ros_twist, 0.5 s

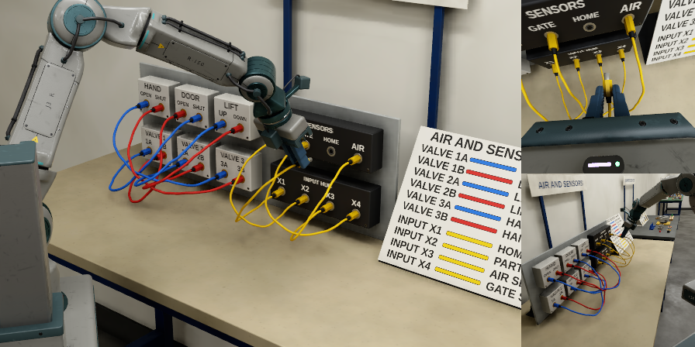R 237 -571 218, 24 -44 -87, -87 -50 2, 14. Base. Camera -1398 -139 847, 91 -19 -36, -21 -98 -1

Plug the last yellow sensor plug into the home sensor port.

twist: {linear: {x: 0.079, y: -0.085, z: -0.017}, angular: {x: 0.01, y: 0.00, z: 0.21}}
gripper: {position: 0.000}
cmd_vel: {linear: {x: 0.000, y: 0.000}, angular: {z: 0.000}}
